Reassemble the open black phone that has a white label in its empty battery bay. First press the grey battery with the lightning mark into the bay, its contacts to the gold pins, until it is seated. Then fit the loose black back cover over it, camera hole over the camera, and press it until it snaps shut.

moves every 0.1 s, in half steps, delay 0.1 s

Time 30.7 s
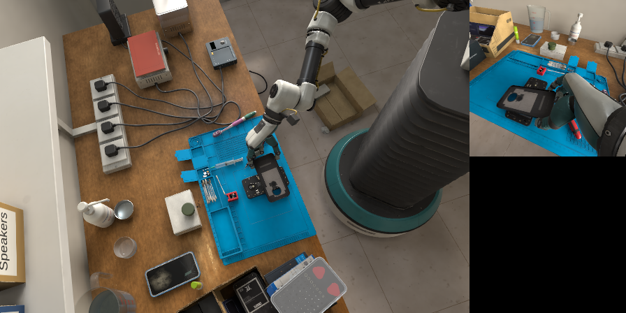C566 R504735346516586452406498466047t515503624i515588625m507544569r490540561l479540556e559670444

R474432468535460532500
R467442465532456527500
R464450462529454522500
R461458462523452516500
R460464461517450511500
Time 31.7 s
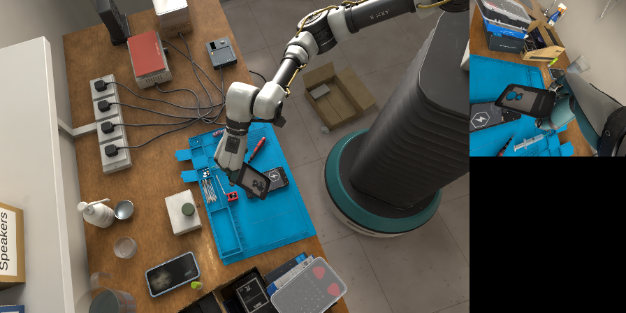C566 R482710328494600492474491404047t515503624i515588625m507543567r490541560l478541554e545672413

R478492479501448540500
R484494484503454547500
R491498489507460548500
R496500492508470540500
R501500496505484522500
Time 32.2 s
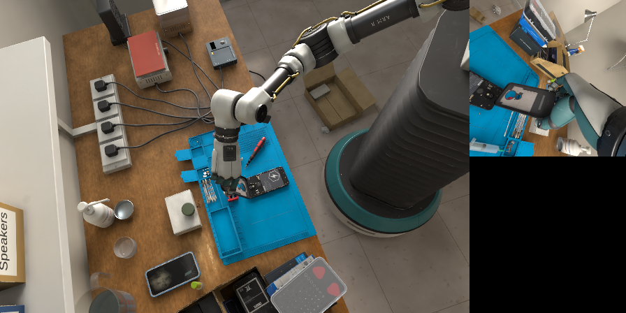C566 R475708322467593485520492402047t515503624i515588625m507543567r490541560l478541554e544673404

hold
R502496501500500503500
hold
R504496501500500500500
R503498500
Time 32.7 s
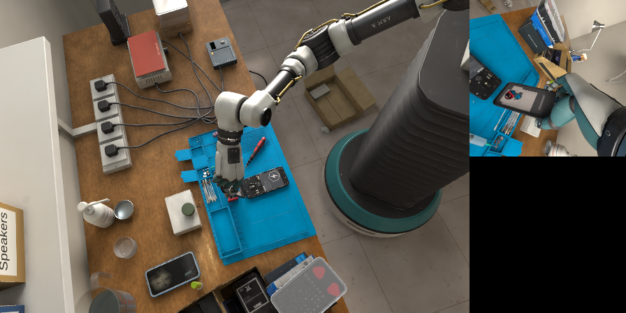C566 R474709321455588484531498405047t515503624i515588625m507543567r490541560l478541554e545674403

R498512499
R495526496
R498526499
R504518501500500500500
R512508505
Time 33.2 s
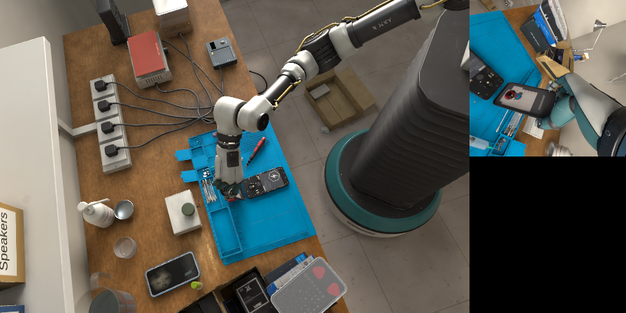C566 R473714321456588484531498405047t515503624i515588625m507543567r490541560l478541554e546676401

R522498508
R538490514
R551484517500498500500
R557486519
R556490518
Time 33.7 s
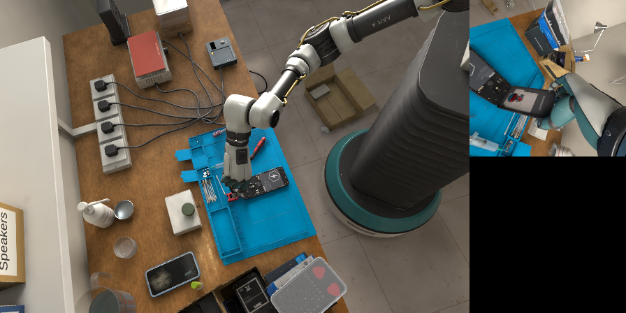C566 R480714323456588484532498405047t515503624i515588625m507543567r490541560l478541554e547676410

R554498517
R554502517
R551508517
R551514517
R551518514500498500500
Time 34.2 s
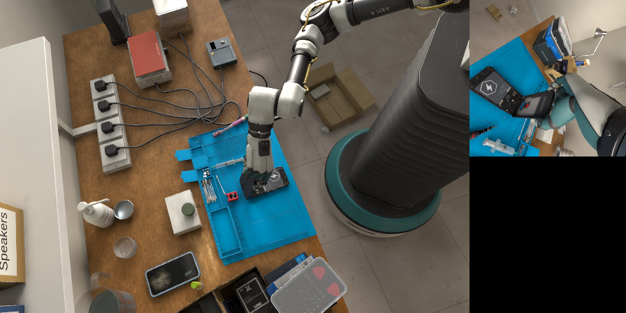C566 R495714328456588484532498405047t515503624i515588625m507543567r490541560l478541554e548672426

R548522514
R544526513
R541532513
R539536512
R538540511
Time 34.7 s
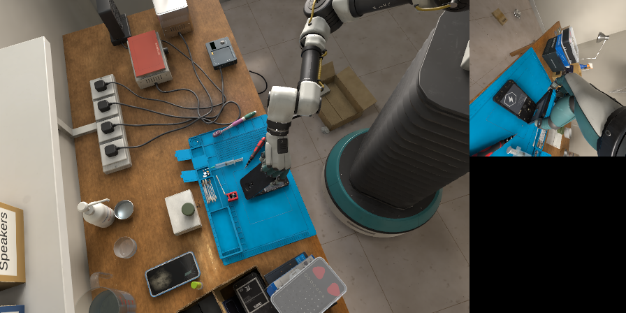C566 R507722332456588483533498406047t515503624i515587625m507543567r490541560l478541554e553672434

R534544510501498498500
R528544508
R522538505
R517532504
R513524503502500501500
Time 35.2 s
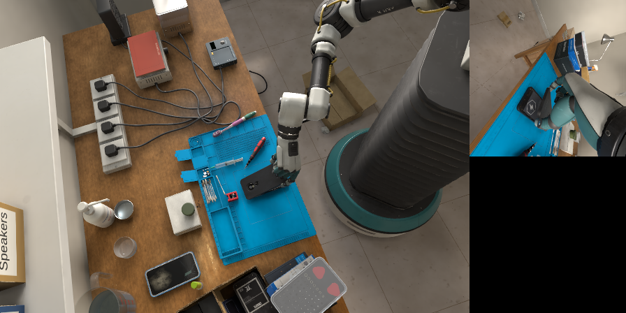C566 R515733335457589483533498406047t515503624i515587625m507543567r490541560l478541554e562680435

R509516502
R506506500
hold
Rt502506500m500501499r500501499
hold
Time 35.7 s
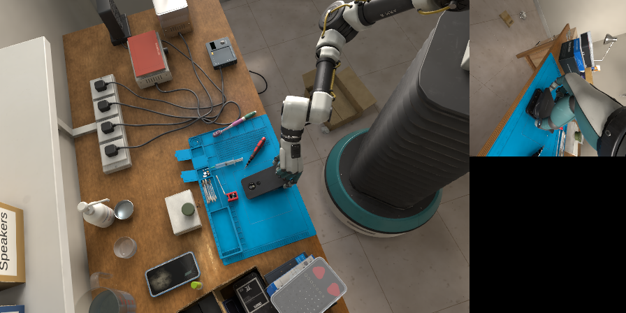C566 R517738335456588484533499406047t515503624i515587625m507544567r490541560l478541554e565684434

R503500500
R503508500
R506514500
R506514500
R504512501t500506500
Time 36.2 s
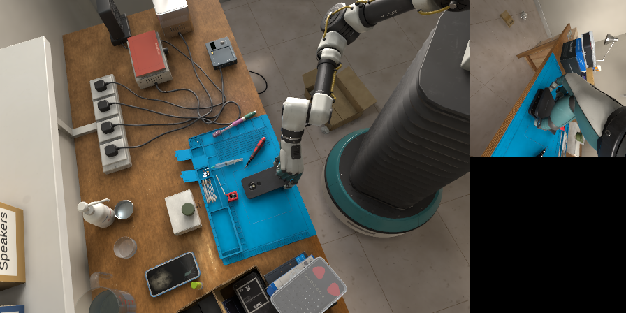C566 R517740335456588484533499406048t516503624i515587625m507544566r490542559l478541554e567685434

R504508501
R504506501500498500500
R504502498500500500500
R503500497500504500500
R503498497500502500500
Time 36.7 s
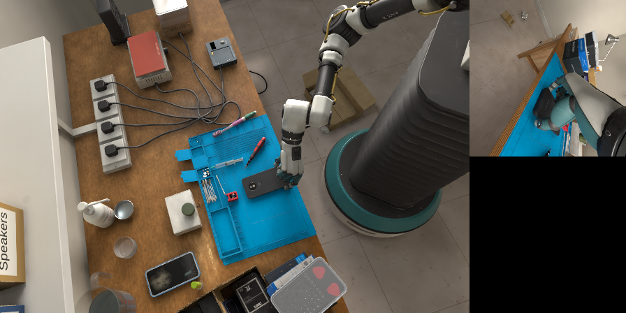C566 R518743335456588484533499406048t516503624i514587625m507544566r490542559l478541554e568687433

R503498500
R502496501
Rt499506501i501495500
hold
hold
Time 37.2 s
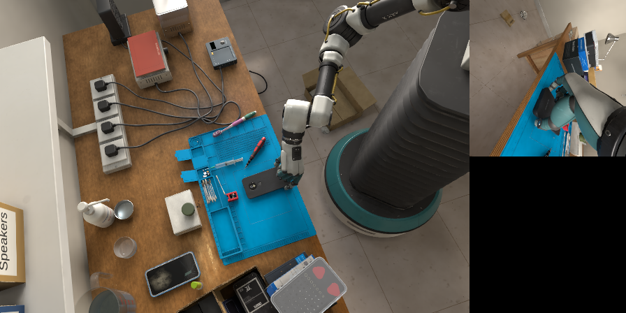C566 R518743336456588484533499406048t515503624i515588625m507544566r490542559l478541554e569687433

Rt500504500i500496500
Rt500501500i500499500
R501498498t500499500i500501500
Rt500497500i500503500
Rt500497500i500503500
hold
R501496498t500501500i500503500m500499504r500500502l500499502
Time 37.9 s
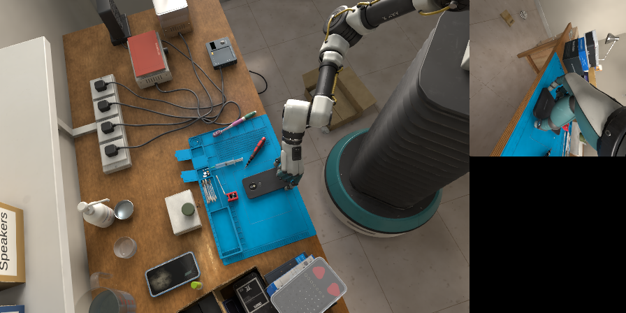C566 R518743336456588484533499406052t515500624i515590625m507544566r490542559l478541554e569687433

R501492498t500501500i500502500m500499505l500499504
R498486499m500500506
R493478496r500500502l501499503
R487474494m500500503l501500502
R491482495r500500502
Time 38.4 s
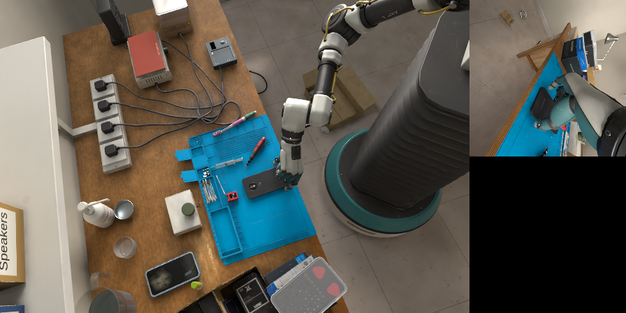C566 R517740335456588484533499406053t515501624i515593625m507544573r490542562l478539558e567686433

Rr500500502l500500501
hold
Rr500500502
R498498499t500507500i500492500r500499502
R491498495t500512500i500487500
R484498491t500512500i500487500
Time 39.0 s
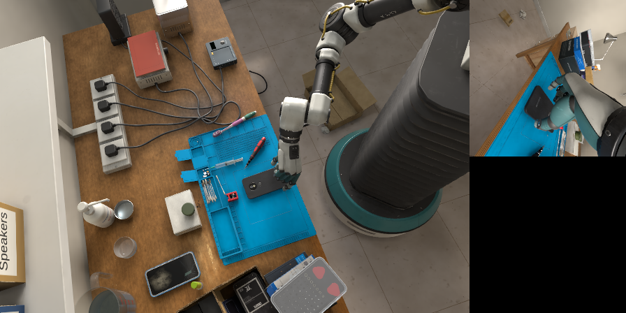C566 R515738335456588484533499406050t515502624i515591625m507543574r490541565l478539559e565685433

R482498490t500511500i500488500
R481500492t500510500i500495500
R484500491t500508500i500495500
R487502494t500499500
Rt501502499i501492499m500500497r500500498l500500498
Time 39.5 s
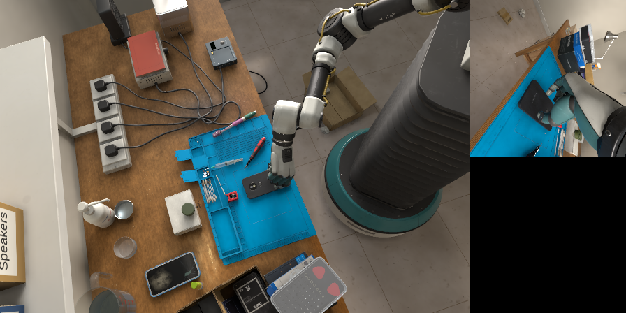C566 R510739333456588484533499406025t515519624i515575625m507543574r490541566l478539559e564686429

Rt500501500i500498500m499500500r500499500l501500500
Rt500507499i500496499m500500498r500500498l501500499
Rt500501500i500499500m500500502r500500501l500500501
Ri500502500l500500501
R501502498i500503501
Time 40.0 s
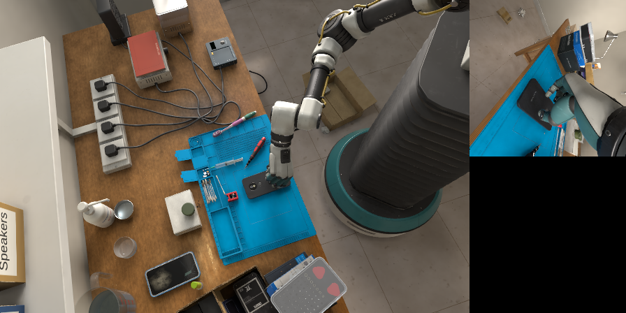C566 R509739332456588484533499406018t515523624i515569625m506543573r490540565l479539559e564686428

R501504498
R501504498
R501504498
R503504500
R502506501
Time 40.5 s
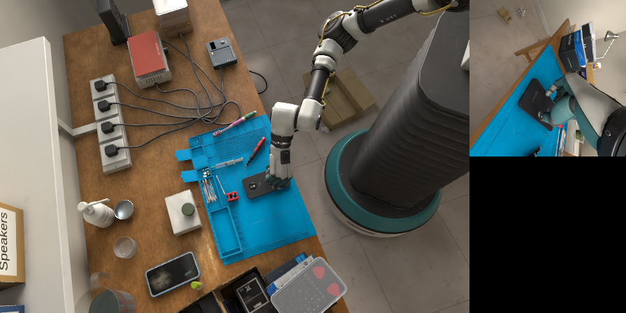C566 R509741332456588484533499406022t515521624i515573626m506543574r490540566l479539560e564687427

Rt501501501
R502508501
hold
hold
R500504500t503500500
R502484501t503486500i500513500
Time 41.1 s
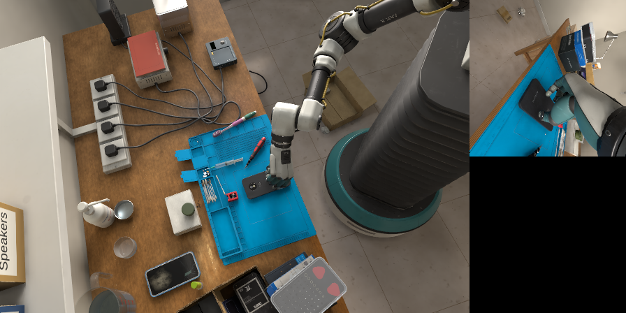C566 R509740332456588484533499406021t513521625i515573625m506543574r490540566l479539560e565687427

R503458503t504470499i501529499
R507432501500498500500t501467497i500530498
R513422503t499478497i500520497
R516426503t498492499
R515434504i500502500
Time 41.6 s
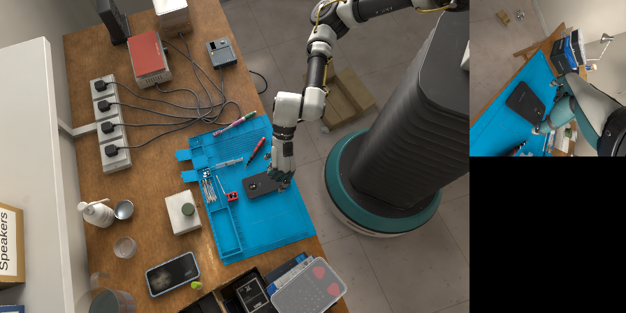C566 R511727333456588484534499406071t516488623i515605624m506543574r490540566l479539560e558678433

R515444504
R515454504
R510474501
R504490498
hold
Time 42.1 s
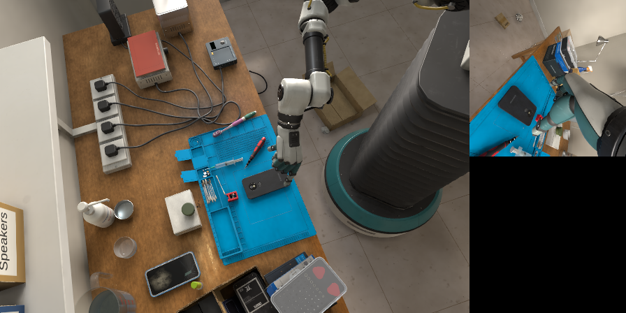C566 R514716334456588484534499406072t515488623i515606624m506543574r490540566l479539560e548659439

hold
hold
hold
R503498500
R503500500
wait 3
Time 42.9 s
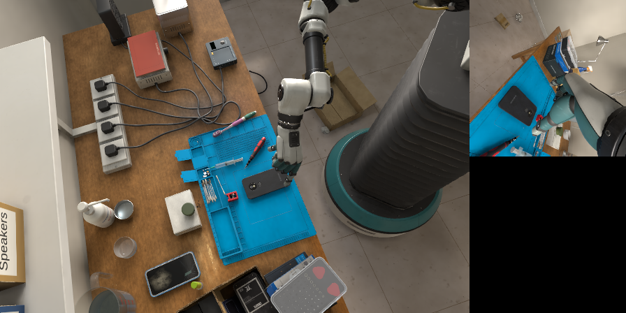C566 R514716334456588484534499406072t515488623i515606624m506543574r490540566l479539560e548659439

hold
hold
hold
hold
hold
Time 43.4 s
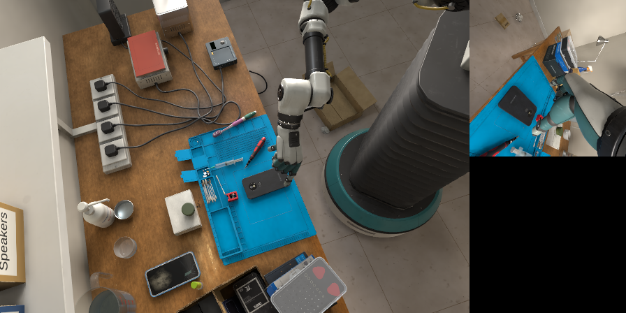C566 R514716334456588484534499406072t515488623i515606624m506543574r490540566l479539560e548659439

hold
hold
hold
hold
hold
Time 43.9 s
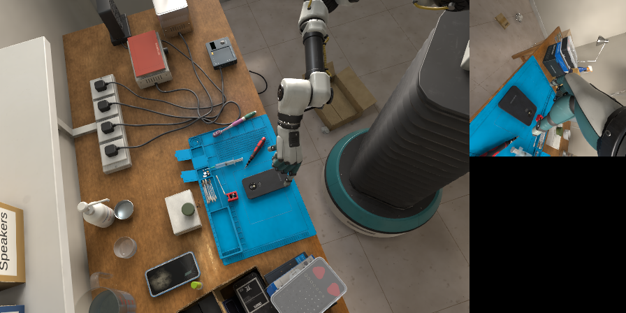C566 R514716334456588484534499406072t515488623i515606624m506543574r490540566l479539560e548659439

done
